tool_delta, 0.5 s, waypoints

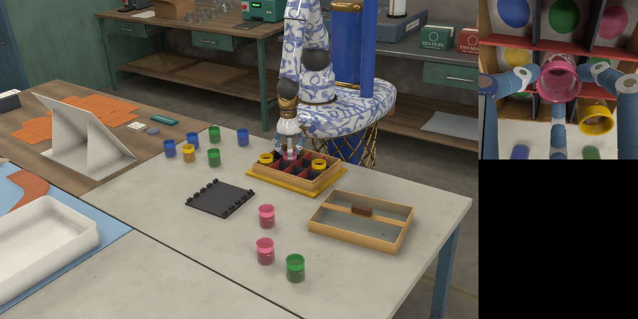R 117 818 1539, 0 100 1, -90 0 -45, 43, tips 0 -30 146, 25 15 146, -26 15 146. Base. Camera 887, -4 47 88, 100 8 0

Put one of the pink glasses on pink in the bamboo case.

R500500501500500500513t500494500i506503500m495503500 B500500500
